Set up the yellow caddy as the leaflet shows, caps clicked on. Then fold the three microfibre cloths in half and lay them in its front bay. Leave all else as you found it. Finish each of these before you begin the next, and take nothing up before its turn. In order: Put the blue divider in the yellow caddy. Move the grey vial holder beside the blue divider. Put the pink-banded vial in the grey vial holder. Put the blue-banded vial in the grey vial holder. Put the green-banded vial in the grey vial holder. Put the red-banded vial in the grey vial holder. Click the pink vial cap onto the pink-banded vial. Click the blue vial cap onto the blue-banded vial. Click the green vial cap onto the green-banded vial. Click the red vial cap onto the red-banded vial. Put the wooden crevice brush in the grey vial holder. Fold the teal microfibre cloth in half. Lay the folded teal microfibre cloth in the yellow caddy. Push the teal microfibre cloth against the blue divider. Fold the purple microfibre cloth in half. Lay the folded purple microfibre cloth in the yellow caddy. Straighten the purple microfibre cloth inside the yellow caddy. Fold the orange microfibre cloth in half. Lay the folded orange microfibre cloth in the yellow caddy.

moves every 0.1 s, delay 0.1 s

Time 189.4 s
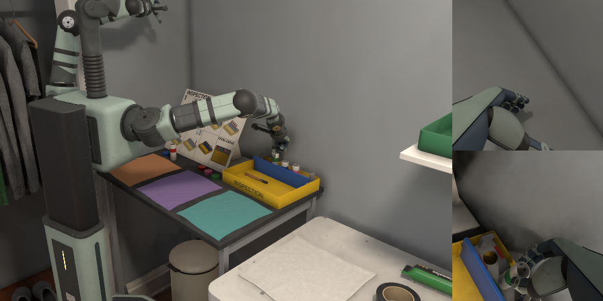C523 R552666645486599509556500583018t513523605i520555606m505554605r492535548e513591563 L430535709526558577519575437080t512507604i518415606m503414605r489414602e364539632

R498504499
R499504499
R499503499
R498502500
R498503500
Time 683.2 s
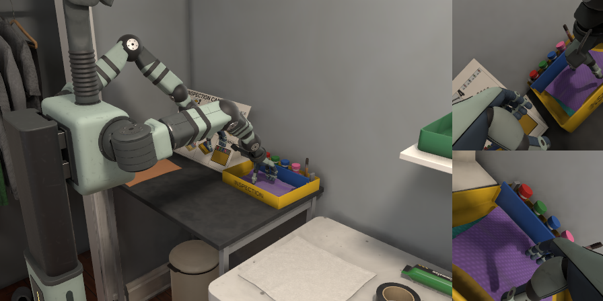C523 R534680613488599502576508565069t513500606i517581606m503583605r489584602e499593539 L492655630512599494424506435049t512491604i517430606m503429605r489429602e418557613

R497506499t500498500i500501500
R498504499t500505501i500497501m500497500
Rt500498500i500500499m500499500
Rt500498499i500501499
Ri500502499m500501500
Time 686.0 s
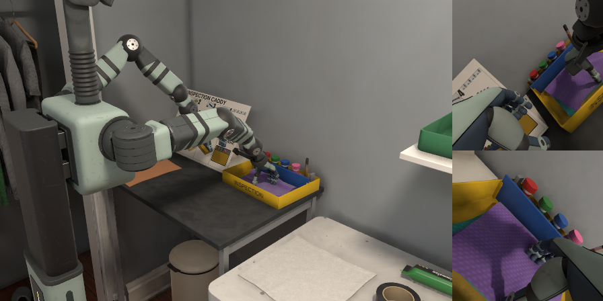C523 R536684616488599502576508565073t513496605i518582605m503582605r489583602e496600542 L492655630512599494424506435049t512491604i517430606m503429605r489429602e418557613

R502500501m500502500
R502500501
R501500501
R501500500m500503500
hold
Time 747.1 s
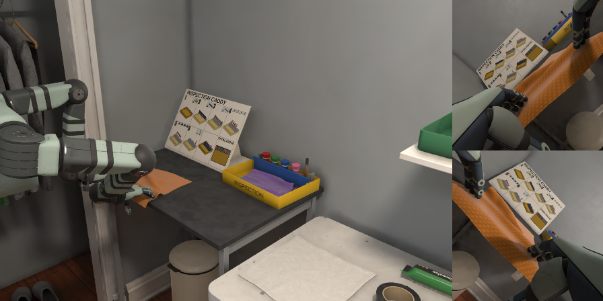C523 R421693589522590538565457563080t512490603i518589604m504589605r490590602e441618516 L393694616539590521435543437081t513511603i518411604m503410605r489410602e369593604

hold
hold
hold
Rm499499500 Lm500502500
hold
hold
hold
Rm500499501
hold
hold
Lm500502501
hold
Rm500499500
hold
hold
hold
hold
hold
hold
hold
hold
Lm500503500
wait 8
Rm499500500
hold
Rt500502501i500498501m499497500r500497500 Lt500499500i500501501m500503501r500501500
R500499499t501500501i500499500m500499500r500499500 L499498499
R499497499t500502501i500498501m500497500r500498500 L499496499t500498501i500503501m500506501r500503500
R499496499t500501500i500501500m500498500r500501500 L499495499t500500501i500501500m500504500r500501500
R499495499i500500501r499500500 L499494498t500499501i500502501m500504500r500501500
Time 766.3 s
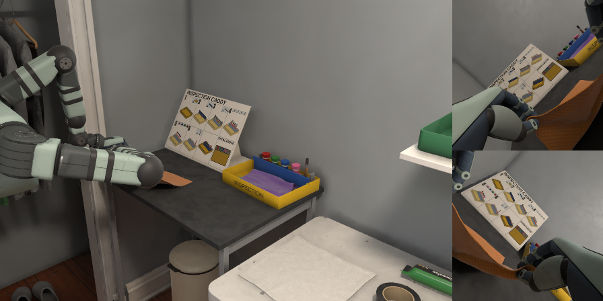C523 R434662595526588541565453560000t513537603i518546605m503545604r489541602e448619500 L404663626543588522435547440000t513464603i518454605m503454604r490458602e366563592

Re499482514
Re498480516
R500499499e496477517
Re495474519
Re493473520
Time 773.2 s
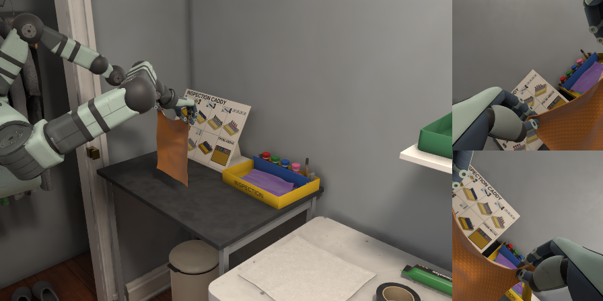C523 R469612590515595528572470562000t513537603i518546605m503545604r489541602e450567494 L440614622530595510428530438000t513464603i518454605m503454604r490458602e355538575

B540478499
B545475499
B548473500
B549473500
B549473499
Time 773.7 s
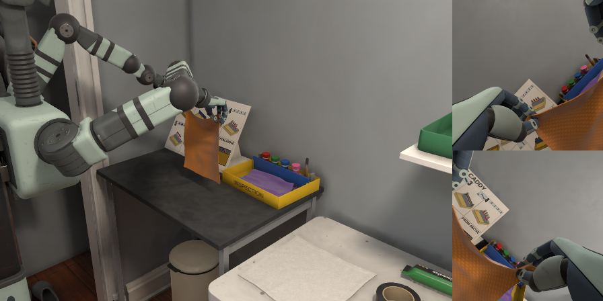C523 R496613595515595528573470562000t513537603i518546605m503545604r489541602e476567499 L467614627530595510427529438000t513464603i518454605m503454604r490458602e380538581

B548474499
B545476499
B540478500
B535481500
B528485500
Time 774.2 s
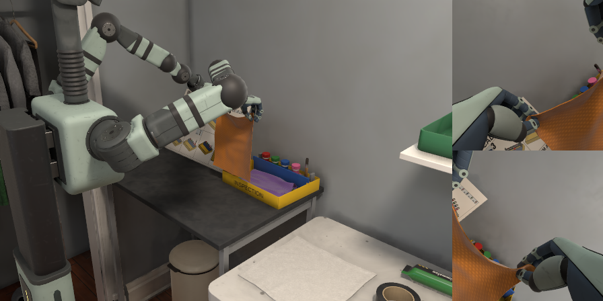C523 R525614601515595528573470562000t513537603i518546605m503545604r489541602e504567505 L496615633529595510427529438000t513464603i518454605m503454604r490458602e408537586

B520489499
B511494500
hold
hold
hold
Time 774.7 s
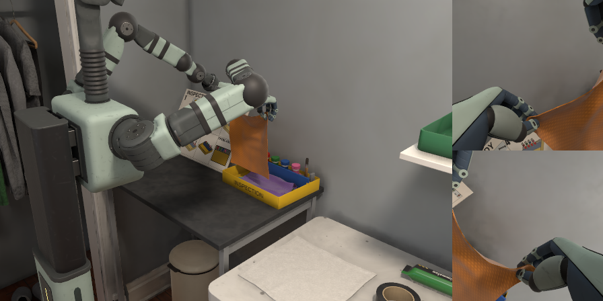C523 R535613603515595528573470562000t513537603i518546605m503545604r489541602e514567507 L507615635529595510427529438000t513464603i518454605m503454604r490458602e418537588

hold
hold
hold
hold
hold
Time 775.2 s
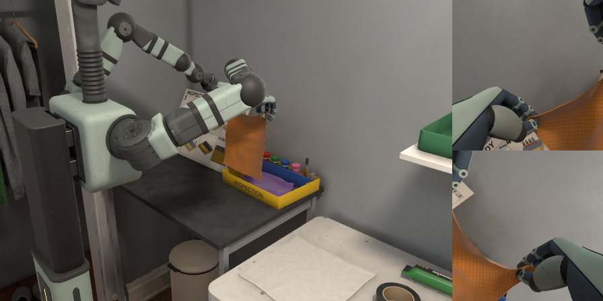C523 R535613603515595528573470562000t513537603i518546605m503545604r489541602e514567507 L506615635530595510427529438000t513464603i518454605m503454604r490458602e419538589

hold
hold
hold
hold
R501500500 L501500500
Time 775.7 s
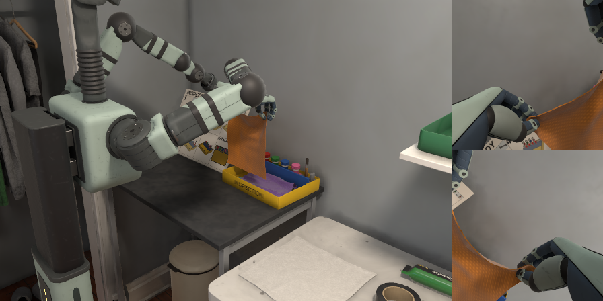C523 R534613603515595528573470562000t513537603i518546605m503545604r489541602e514567507 L506614635530595510427529438000t513464603i518454605m503454604r490458602e419537589

R502499499 L502499500
R504499499 L504499499
R507499499 L507499499
R509499498 L509499499
R511499498 L510498500
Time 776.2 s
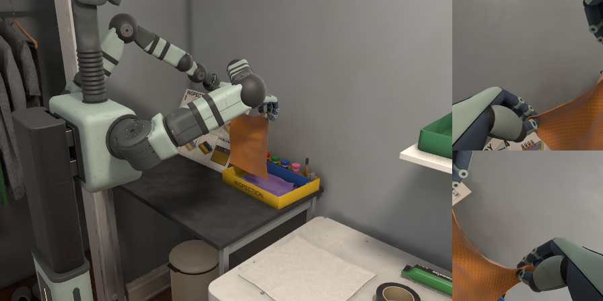C523 R537613603515595528573470562000t513537603i518546605m503545604r489541602e514568507 L508614635530595510427529438000t513464603i518454605m503454604r490458602e420539589

R511499499 L510498500
R511499499 L510499499
R510499498 L510498499
R510498498500499500500 L509498499
R511498499 L509498500
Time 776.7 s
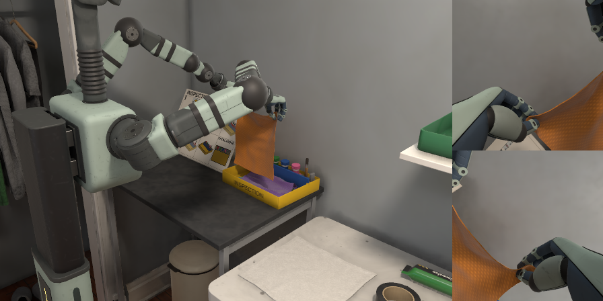C523 R544613602515595528573470562000t513537603i518546605m503545604r489541602e515569505 L515614635529595510427529438000t513464603i518454605m503454604r490458602e424541589

R511499499 L510499500e507508507
R510499499 L510499501e507509510
R510499499 L509499503e507509509
R509499502 L508499504e507510507
R509500505 L508499505
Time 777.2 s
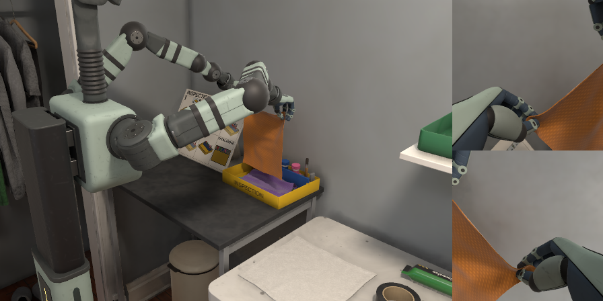C523 R550613602515595528572470562000t513537603i518546605m503545604r489541602e516570504 L521614635529595510427529438000t513464603i518454605m503454604r490458602e427545592

R509500507 L507500506
R509500507500500500500 L507500507
R508499507 L508500507
R508499506 L508499506500500499500
R508500506 L507500506
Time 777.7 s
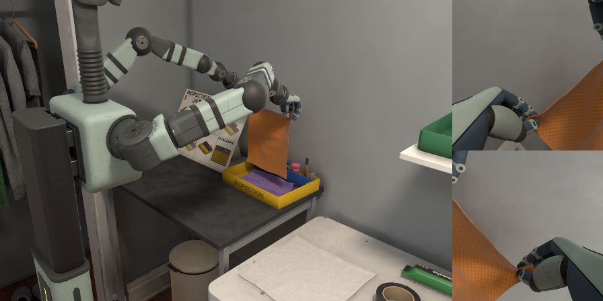C523 R556613605514595528572470563000t513537603i518546605m503545604r489541602e515571509 L526614639530595510427529438000t513464603i518454605m503454604r490458602e431549594

R508500507 L507499506
R508500507 L508499506
R508500506 L508500506
R507499506 L507500505
R506499505 L505500504
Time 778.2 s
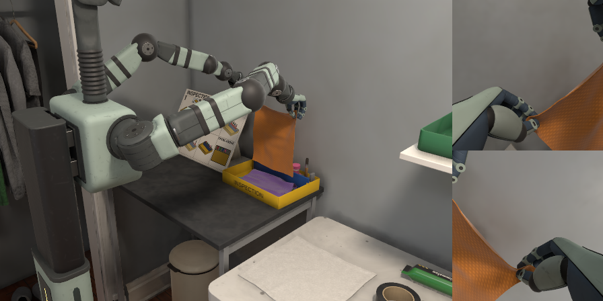C523 R562613609514595528572470563000t513537603i518546605m503545604r489541602e514572514 L532614642530595510427529438000t513464603i518454605m503454604r490458602e434555596

R504499503 L503499503
R502499502 L501499502
R500499501 L500498501
L499499500
hold
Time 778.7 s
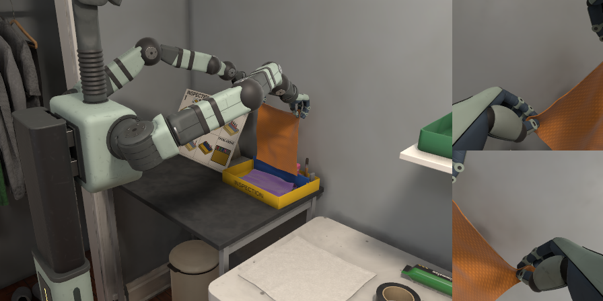C523 R565613611514595528572470562000t513537603i518546605m503545604r489541602e513573517 L534614644530595510427529438000t513464603i518454605m503454604r490458602e436557597

hold
hold
hold
hold
hold
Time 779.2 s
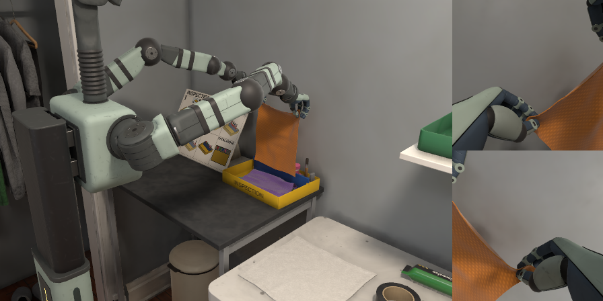C523 R565613611515595528572470562000t513537603i518546605m503545604r489541602e513573517 L534614644530595510427529438000t513464603i518454605m503454604r490458602e436558597

hold
hold
hold
hold
R499501500 L498500500
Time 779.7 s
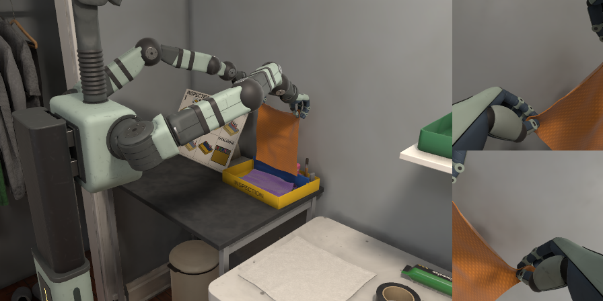C523 R565613611515595528572470562000t513537603i518546605m503545604r489541602e513573517 L534614644530595510427529438000t513464603i518454605m503454604r490458602e436558597

R499502500500500501500 L499502501
R499504499 L499504501
R499506499 L499506501
R499508499 L500507501500499500500
R499508500 L500508501
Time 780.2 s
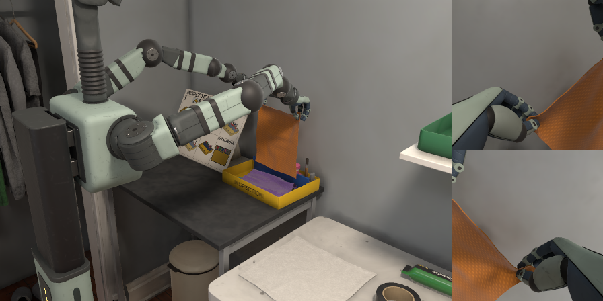C523 R565616611514595528572471562000t513537603i518546605m503545604r489541602e514574517 L535617645530595510427529438000t513464603i518454605m503454604r490458602e437559598

R498509499499501500500 L498509501
R497509498499501501500 L497509500499500501500
R495508498499500501500 L496508499
R495507497 L495507497499500501500
R494506496 L494507496
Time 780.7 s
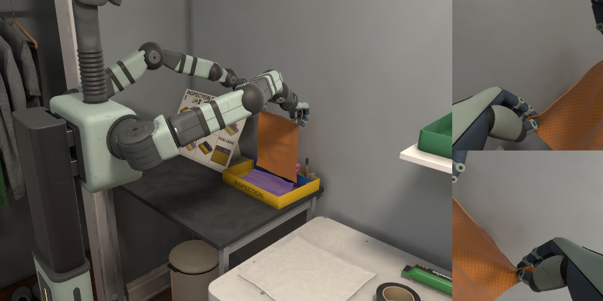C523 R564621610513595527573473562000t513537603i518546605m503545604r489541602e514576517 L534622645529595509427528437000t513464603i518454605m503454604r490458602e438561598

R493506495499500501500 L493506496
R493506495e503507498 L493506495
R493506495 L493506495499500501500
R494507495 L493506495
R494506495499500501500 L493506496
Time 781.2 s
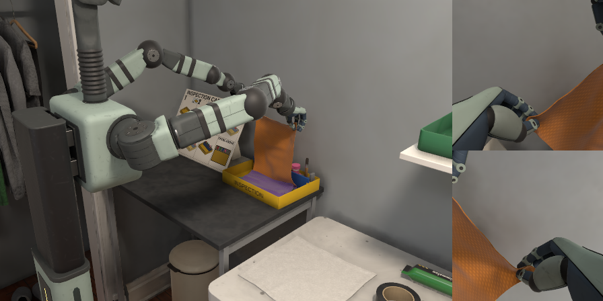C523 R562625608512596526574474563000t513537603i518546605m503545604r489541602e516578514 L532626642527596508427526437000t513464603i518454605m503454604r490458602e438560598

R493506495 L493506496
R493506496 L493507496499500501500
R493507496 L493507496
R494506495499500501500 L494506496
R494506495 L494506496
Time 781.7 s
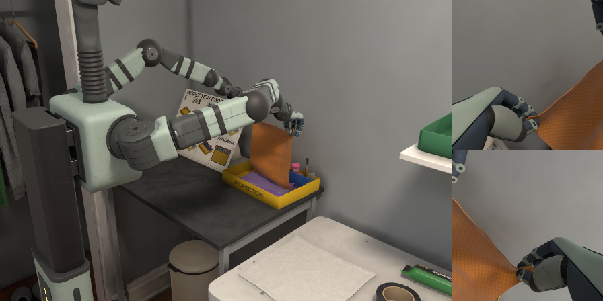C523 R559629606511596525574475563000t513537603i518546605m503545604r489541602e517579511 L529630640526596507427525436000t513464603i518454605m503454604r490458602e437559597

R493506496 L493507496499500501500
R493507496 L493507496
R494507496499500501500 L493506496
R494507496 L493507496
R493506496 L494507496500500501500
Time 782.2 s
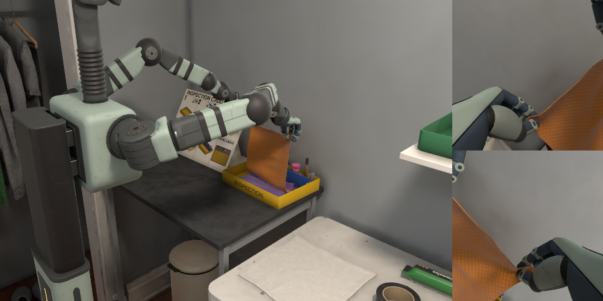C523 R556633604509597524574477563000t513537603i518546605m503545604r489541602e518580509 L526634638525597506427523436000t513464603i518454605m503454604r490458602e437558597

R493506495 L494507495499500501500
R494506495500500501500 L494507495
R494507496499500501500 L493506496
R493506496 L493506496499500501500e500503506
R493506496 L493507496e499504508
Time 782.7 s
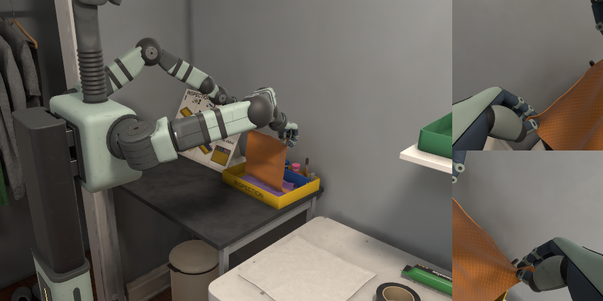C523 R554637601508597523574479563000t513537603i518546605m503545604r489541602e519581507 L524638635524597505426522436000t513464603i518454605m503454604r490458602e437558597

R494506496500500501500 L493508497e500505507
R494507496499500501500 L494507496e501504504
R494506496 L494506496500500501500
R493507495 L494506496499500501500
R494507495500500501500 L494506496
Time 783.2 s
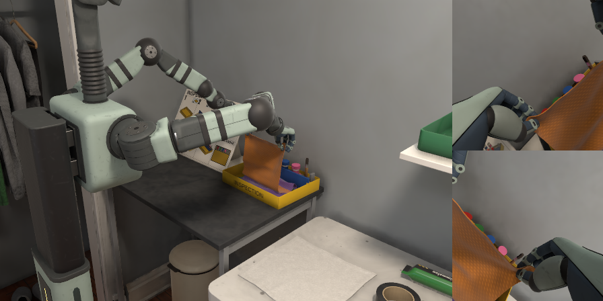C523 R551641599507597522575480563000t513537603i518546605m503545604r489541602e519582506 L521642633523597504426520436000t513464603i518454605m503454604r490458602e436558599

R494507496 L493507495
R493506496499499501500 L493507495500500501500
R493506496 L494506496499500501500
R494506496499500500500 L494507496
R494506496 L494507496
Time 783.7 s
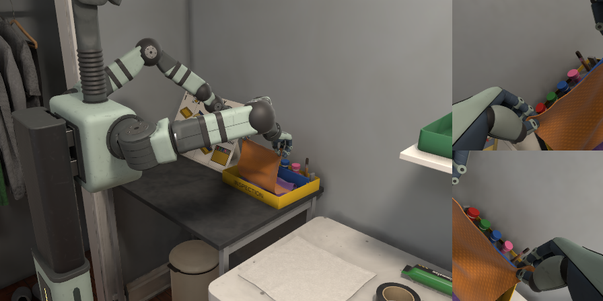C523 R548645597506598521574482564000t513537603i518546605m503545604r489541602e520583504 L518646631522598503426518435000t513464603i518454605m503454604r490458602e436558599

R494506496499500501500 L494506496500500501500
R494507496 L493506496
R494507495 L493507496499500501500
R493506495 L494507497
R493506496500500501500 L494507497
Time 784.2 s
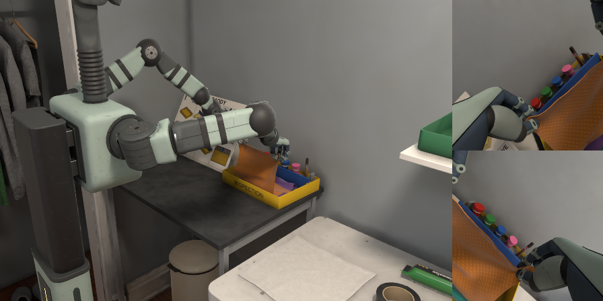C523 R546649594505598520575483564000t513537603i518546605m503545604r489541602e521585503 L516650628520598502425517435000t513464603i518454605m503454604r490458602e436559599

R494507496499500501500 L493507496
R494507496 L493507496499500500500
R493506496 L493507496499500501500
R494506496500500501500e501506498 L494506496
R494506496e501506498 L494506496
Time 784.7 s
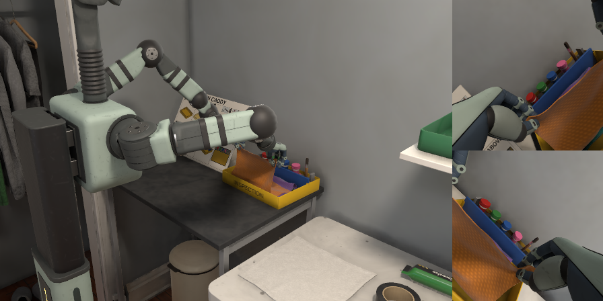C523 R543654592504598519575485564000t513537603i518546605m503545604r489541602e521586501 L513654626519598501425515435000t513464603i518454605m503454604r490458602e437559599

R494506496499500501500e501506500 L494507496499500501500
R494505496 L494506496
R494505497 L495505497
R496503498 L496503498
R497502498 L496502499
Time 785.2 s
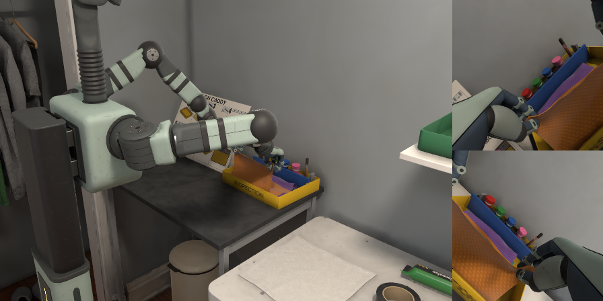C523 R541657590502598518575486565000t513537603i518546605m503545604r489541602e522588500 L511658624518598500425514435000t513464603i518454605m503454604r490458602e437560599

L497501499
hold
hold
R499500501 L499500501
R500501502499500500500 L501501502
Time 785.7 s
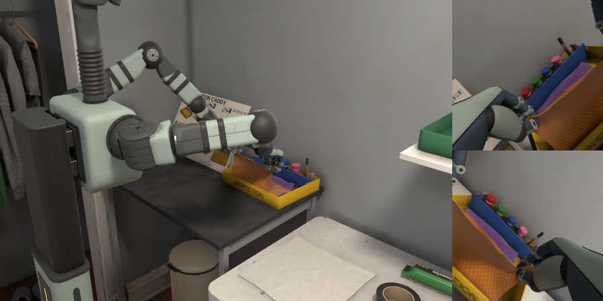C523 R541658590502598518575486564000t513537603i518546605m503545604r489541602e522589500 L510659624518598500425514435000t513464603i518454605m503454604r490458602e438561599

R502502503 L502502503499500501500
R503503503 L503503504
R503504504499500501500 L504503505
R503504505 L505504505499500501500
R504504505 L505504505
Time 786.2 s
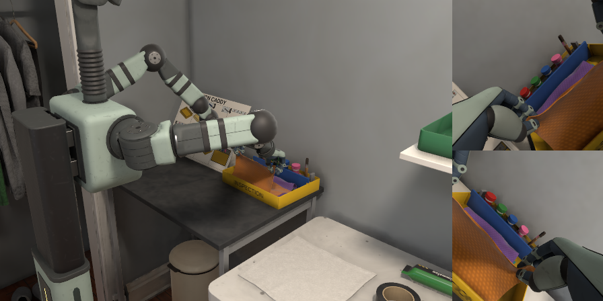C523 R543660592501599517575488565000t513537603i518546605m503545604r489541602e521589502 L513660626517599499425512435000t513464603i518454605m503454604r490458602e439563600

R505504504499500501500 L505504506
R504504505 L505504505499501500500
R503505505 L504505505499500501500
R503506504499500501500 L503505505
R503506503 L503506504499500501500
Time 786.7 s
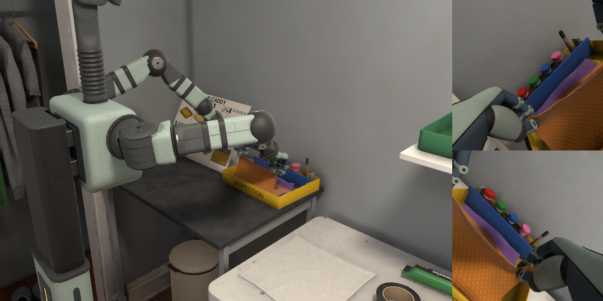C523 R546663595500599516575490565000t513537603i518546605m503545604r489541602e521591506 L516663629515599497425510435000t513464603i518454605m503454604r490458602e440568602

R503506503499500501500 L504506504
R503506503 L504507504499500501500
R503506503499500501500 L504506504
R503506503 L503506504499500501500
R503507504499500501500 L503506504
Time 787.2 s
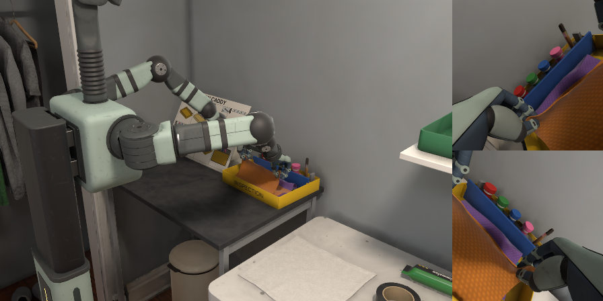C523 R548667596497599514576493565000t513537603i518546605m503545604r489541602e520593509 L519667631513599495424507435000t513464603i518454605m503454604r490458602e442573603

R502507504 L503507504
R502506503 L504506504499500501500
R503506502499500501500 L504506504
R502507503 L503507504
R502507503 L502508503499500501500
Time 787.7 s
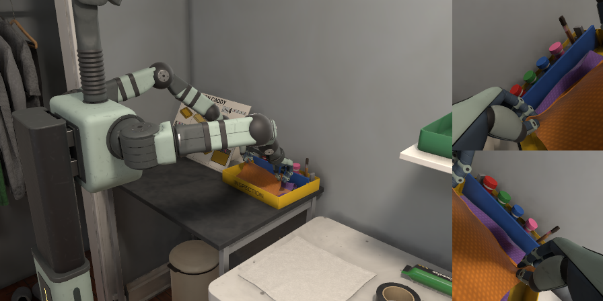C523 R550671598495599512576496565000t513537603i518546605m503545604r489541602e520595513 L522671633512599494424505435000t513464603i518454605m503454604r490458602e444579604

R502507502499500501500 L502507503
R502507502 L502507503
R501507502 L502507503499500501500
R501507502499500501500 L502507503
R502507502 L502508503
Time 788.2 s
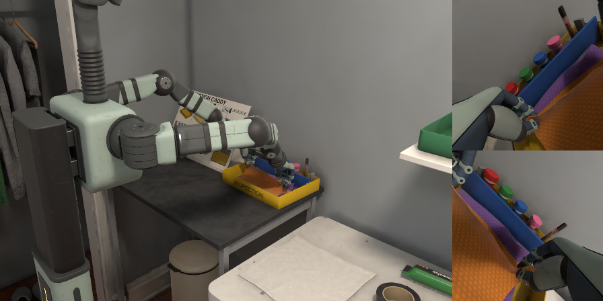C523 R552675600494599511576498566000t513537603i518546605m503545604r489541602e518598516 L524676635510599492424502435000t513464603i518454605m503454604r490458602e445585605

R501508502 L502508503499500501500
R500507501499500501500 L501507502
R501505501 L501505501
R500503501 L500504501500500500500
R499503500 L499503501
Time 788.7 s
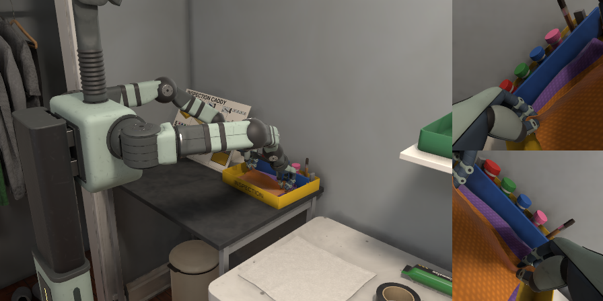C523 R553679601492599509576500565000t513537603i518546605m503545604r489541602e517601520 L525680636508599491424500435000t513464603i518454605m503454604r490458602e446591605

hold
hold
L498499500500500500500
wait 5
R499498499
hold
hold
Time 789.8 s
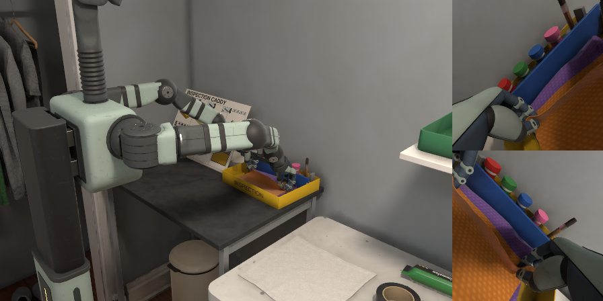C523 R553680601492599509576500565000t513537603i518546605m503545604r489541602e517601520 L526681637508599491424500435000t513464603i518454605m503454604r490458602e446593605

hold
Rt501505498m501499500r500501500
Rt500502500i500497499m501500500r500503500
R499499500t500496501i500501500m500503501r500507500 L499498500t501495499i500504499r500499500
R499499501t500494501i500502500r500507500 Lt500499500i500501499m500499500r500497500
R500498501t500491501i500504500m500505501r500507500 L499498500t500506501i500496500m500496501r500492500
R500498501i500504500 Lt500508501i500495500m500495501r500492500
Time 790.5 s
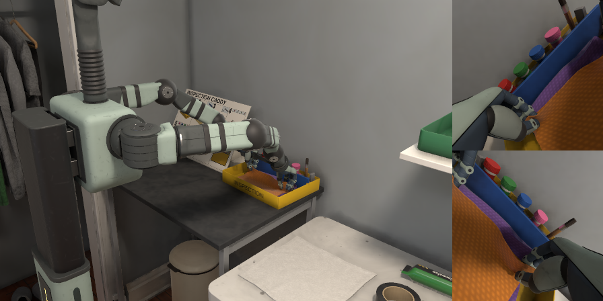C523 R554680601492599509576500566002t513532604i518547605m503548605r489548602e517601520 L526681637508599491424500435000t513464603i518454605m503453604r490457602e446593605

R500498501m500503500r500503500 L499499501t500508502m500497501
Rt500497500i500503500m500503500r500503500 L499499501t500506501i500496501m500496500r500495500
R499499500i500503500m500503500r500503500 Li500497500
R499499500t500498500 Lt500503500m500497500r500497500
R499498500 L498498499
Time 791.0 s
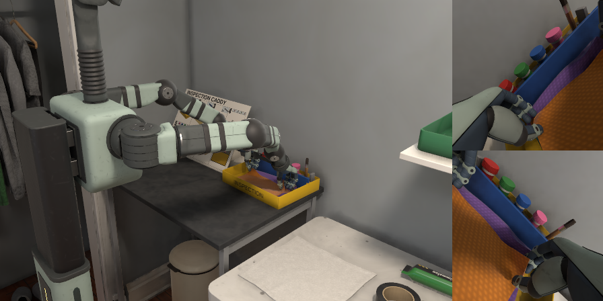C523 R554680602492599509576500565014t513526604i518553605m504553605r489553602e516602521 L526681637508599491424500435014t513474605i518448605m503447605r490447602e446593605

hold
hold
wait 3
R499498500i500501500r500501500 L499497500i500499500r500499500
R499495501t500499500m500501500r500502500 L499495501t500501500m500499500
R500492501i500501500 L499492501i500498500r500499500
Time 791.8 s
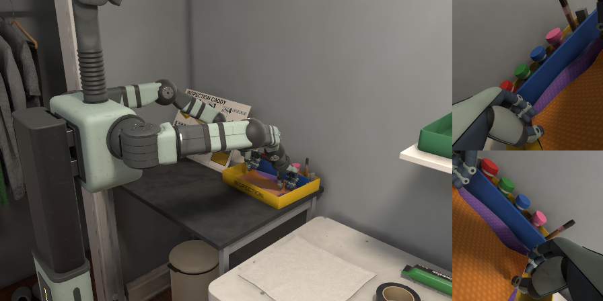C523 R555679602492599509576500565016t513525604i518554605m504554605r489554602e516601521 L526680637508599491424500435016t513475605i518446605m503446605r490446602e446593605

R500490501500500499500t500498500i500502500m500502500 L499490501501500499500m500499500r500499500
R501488501501501499500r500501500 L499488501t500501500m500499500r500499500
R501487501501501499500 L499486500501500498500t500501500m500499500r500499500
R500486501501500498500 L498485500501500498500
R500486501502499498500 L498486499501500498500t500501500i500499500m500499500r500499500
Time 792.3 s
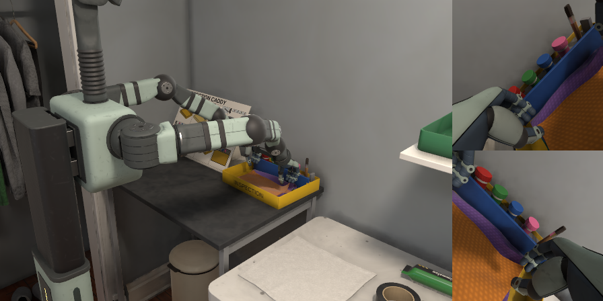C523 R556673603494599510576498565020t512523604i518556605m504556605r489556602e516599521 L527674638510599492424503435019t512476605i518445605m503445605r490444602e446589605

R500486501e501500498 L497486499
R499486499501500499500t500498500i500502500m500502500r500502500e501498498 L496486498501500499500t500501500m500499500r500499500
R498487497e501496498 L494487498501500499500t500502500i500498500m500498500r500498500
R496487496501500499500e502494497 L493488497i500499500m500499500r500499500
R496487494t500497500i500502500m500503500r500502500e502494493 L492488497t500503500i500497500m500497500r500497500
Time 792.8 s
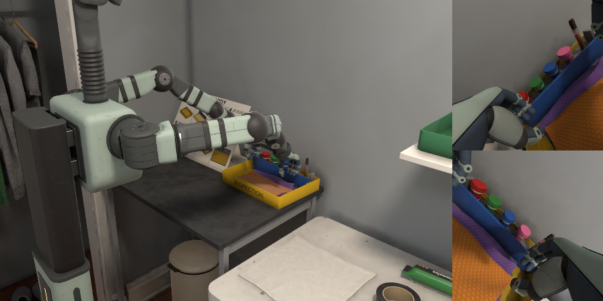C523 R556666603496599512576495565023t512522604i518558605m504557605r489558602e518596518 L526667637512599494424505435022t512478605i518443605m503443605r490443602e444581605

R496487494500500499500t500498500m500502500 L491487497t500501500i500499500m500499500r500499500
R496487495t500496500i500503500m500503500r500503500 L492487497501500499500t500504500i500496500m500496500r500496500
R495487495t500498500i500502500m500501500 L492488497t500501500i500499500m500499500r500499500
R495487495t500496500i500503500m500503500r500504500 L492488498t500504500i500496500m500496500r500496500
R496487495501500499500t500499500i500501500m500502500r500502500 L492488498t500501500i500499500m500499500r500499500
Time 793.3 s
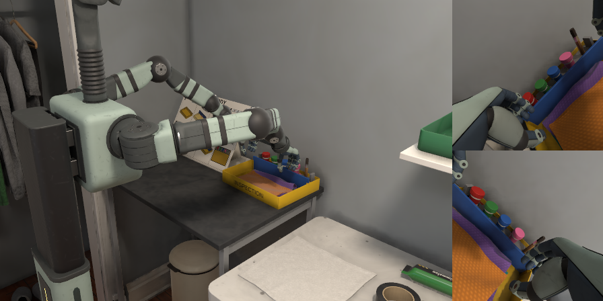C523 R554660600497599513576494565029t512518604i518561605m503560606r489561602e519591514 L522661636513599495424507435029t512481605i518440605m503440605r489439602e442573604

R495488495t500496500i500504500m500504500r500504500 L492489496t500504500i500496500m500496500r500496500
R493489494500500500500t501499500i500501500m500502500r500501500 L491489495t501501500i500499500m500499500r500499500
R492488494t501495500i500504500m500504499r500504500 L491489495t501504500i500497500m500496500r500496500
R492489494499500501500t500499500i500501500m500501499r500501500 L492489494t500501500i499500500m500499500r500499500
R492490494t500496500i500504500m500504500r500504500 L492489494t500504500i500496500m500496500r500496500
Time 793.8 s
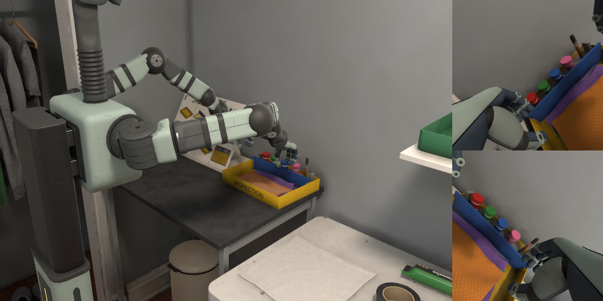C523 R552654597497599513575493565038t513514604i518564605m503565605r489565602e520587510 L518655633513599495424506435036t513485605i518436605m503436606r489435602e439566603

R492489495t500499500i500502500m500501500r500501500 L492489495499500501500t500501500i500499500m501500500r500499500
R493490495t500495500i500505500m500505500r500504500 L493490495t500504500i500496500m500497500r500496500
R494491496t500498500i500501500m500501500r500501500 L494492496t500501500i500499500m500499500r500499500
R495493497t500496500i500503500m500503500r500504500 L495494497t500505500i500496500m500496500r500496500
R496495498 L496495498i500496500m500496500
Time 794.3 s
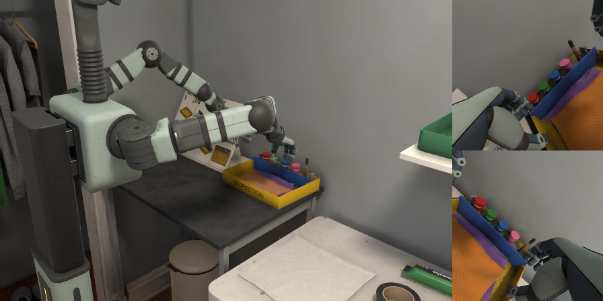C523 R549649594496599513576494565045t513510604i518568605m503569605r489569602e520584506 L516650631512599494424505435042t512488605i518433605m503433606r489432602e436560601

Rm500502500 L497497499
hold
hold
R498499499
hold
hold
